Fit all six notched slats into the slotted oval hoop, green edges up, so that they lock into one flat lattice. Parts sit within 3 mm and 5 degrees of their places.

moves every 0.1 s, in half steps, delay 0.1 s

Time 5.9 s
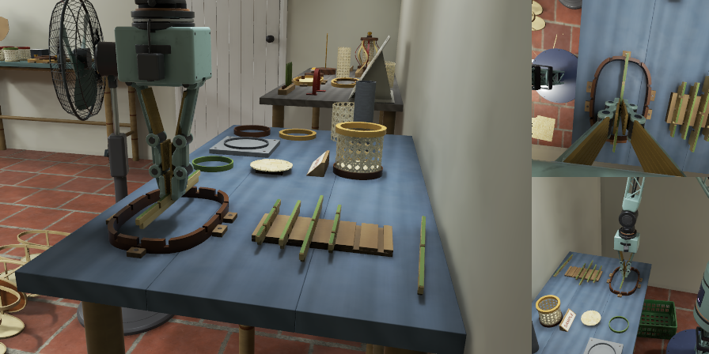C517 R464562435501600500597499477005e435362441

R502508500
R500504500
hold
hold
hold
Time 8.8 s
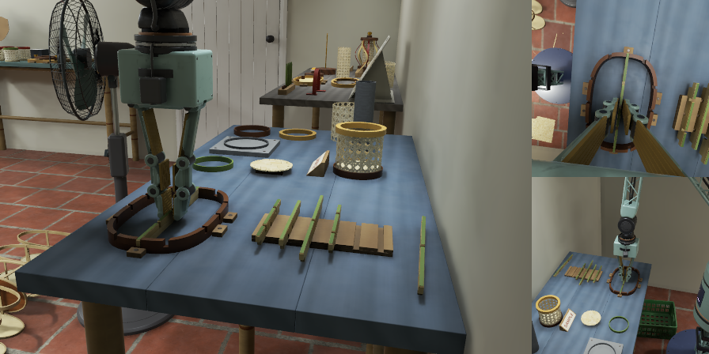C517 R464570435500600500597500477018e443369440

R500486500
R502472499
R517460498
R540458496
R572468494
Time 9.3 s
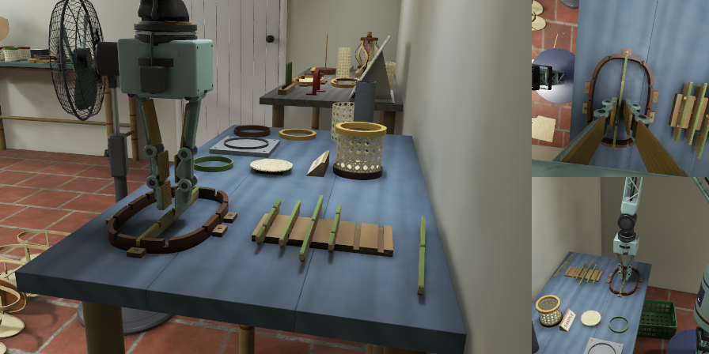C517 R465565435500600500597500477018e439365441

R597482492
R614494490
R614498490
R608504491
R595510493
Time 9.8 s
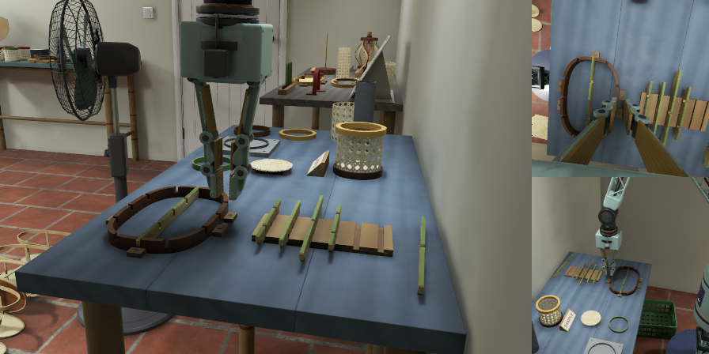C517 R489560432498600500597502477018e442368442

R567514495
R538516497
R515514500
R504512499
hold
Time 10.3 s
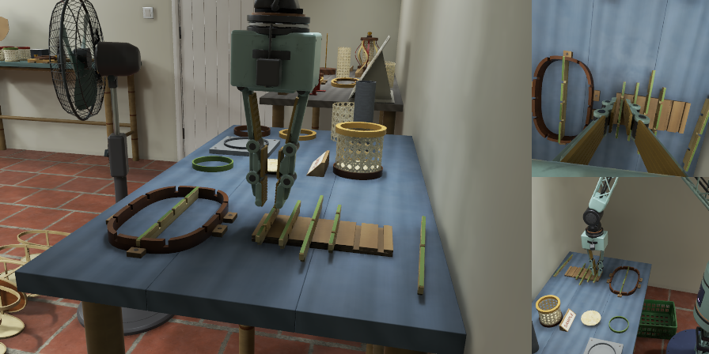C517 R504563431498600500597502477018e449375442

hold
hold
R502508500
R502514500
R502520500
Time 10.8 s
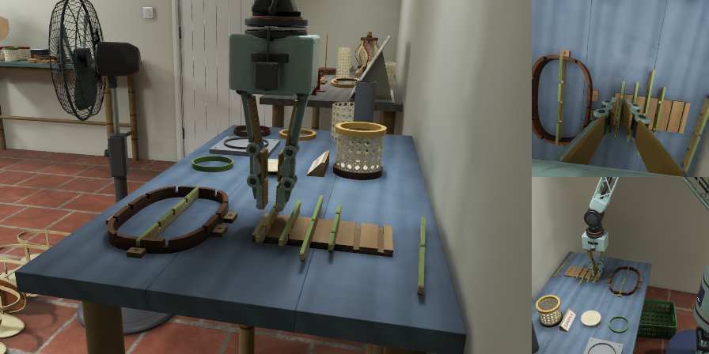C517 R504564431500600500597500477018e450375441

R500518500
R500514500
R500510500
hold
hold
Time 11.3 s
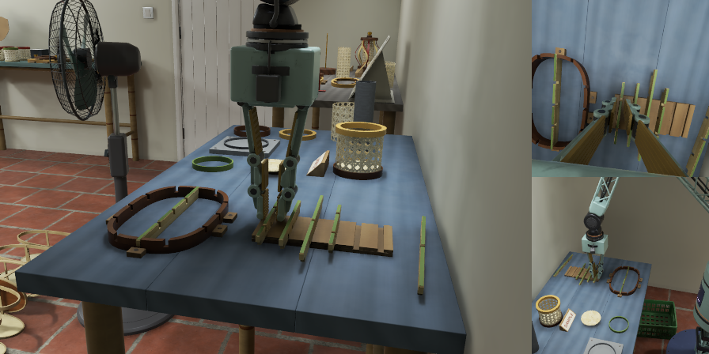C517 R504568431500600500597500477018e452378441

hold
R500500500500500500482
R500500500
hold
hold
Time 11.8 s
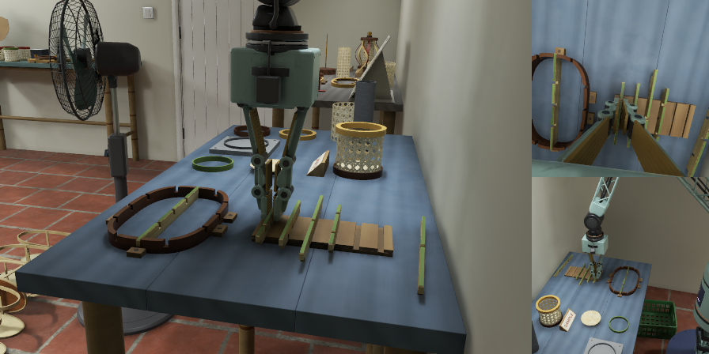C517 R504568431500600500597500477005e452378441

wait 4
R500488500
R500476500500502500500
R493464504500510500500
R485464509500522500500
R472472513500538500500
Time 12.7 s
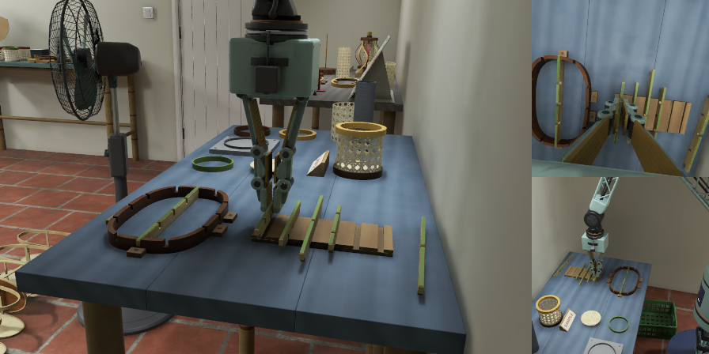C517 R504564431500600500597500474006e450375442

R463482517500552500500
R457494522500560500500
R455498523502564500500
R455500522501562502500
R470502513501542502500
